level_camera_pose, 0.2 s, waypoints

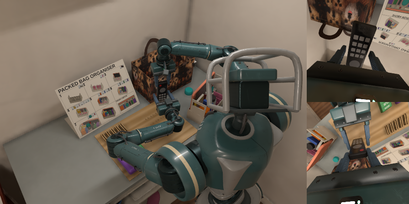R 49 798 913, 0 100 0, -94 0 -33, 51. L 48 876 909, -32 0 95, -95 0 -32, 69. Base. Camera 1102, 0 72 70, 100 -1 0
R512700478500600500406500467051 L512719477468500595405500468069 B500500500

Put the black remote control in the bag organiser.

R512699478500600500406500467041 L512719476468500595405501468069
